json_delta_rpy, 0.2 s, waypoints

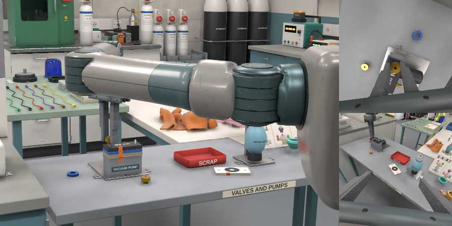R 535 -60 276, 44 74 -51, 85 -53 -3, 128. L 642 589 122, 0 0 -100, 60 80 0, 25. Base. Camera -1016 413 568, 98 0 -22, 0 -100 2

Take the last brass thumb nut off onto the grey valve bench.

{"right": {"position": {"x": 0.5, "y": 0.3, "z": -0.6}}, "left": {"position": {"x": -9.9, "y": -5.7, "z": 20.7}, "rotation": {"roll": 0.0, "pitch": 0.2, "yaw": -0.1}, "grip": 0.00}, "base": {"forward": 0.5, "left": 0.5, "turn_left": 0.0}}
